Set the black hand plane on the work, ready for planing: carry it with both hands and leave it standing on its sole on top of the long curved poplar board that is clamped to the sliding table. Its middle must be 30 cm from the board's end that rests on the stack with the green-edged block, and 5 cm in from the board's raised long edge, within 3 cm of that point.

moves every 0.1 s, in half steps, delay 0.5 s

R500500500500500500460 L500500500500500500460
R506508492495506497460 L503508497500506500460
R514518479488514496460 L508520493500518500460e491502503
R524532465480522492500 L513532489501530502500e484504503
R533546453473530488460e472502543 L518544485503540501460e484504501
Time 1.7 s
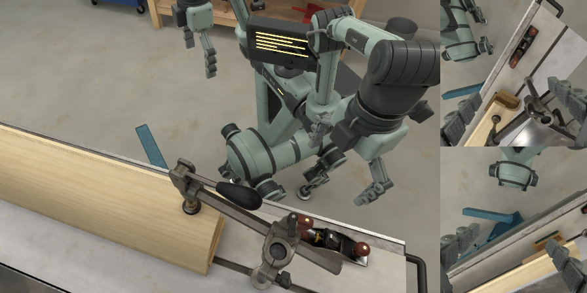C556 R485618397500600500544500410116e502597470 L550613314500600500544500410116e558592389

R541554446469538483462e449510551 L525552481503548501460e482504497
R544560443466540480500e440518549 L529554480501552504472e479504494
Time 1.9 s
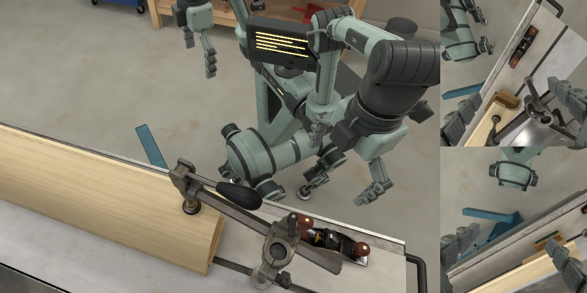C556 R485619396500600498542498409116e502597471 L550614314500600500543500410116e559592389

R550564441465540476500e442522547 L534554480501556504500e478506490
R554562442463540472500e459516543 L536554482501556504500e479508486
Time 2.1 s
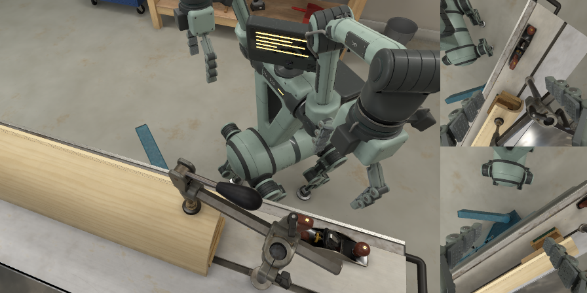C556 R489624391503599489531488406092e501597474 L552618312499600501528501404092e557593389

R555562444466540467500e481508538 L536552482499556504500e480508484
R556564446467538465500e493504530 L538552481499556504500e480508479
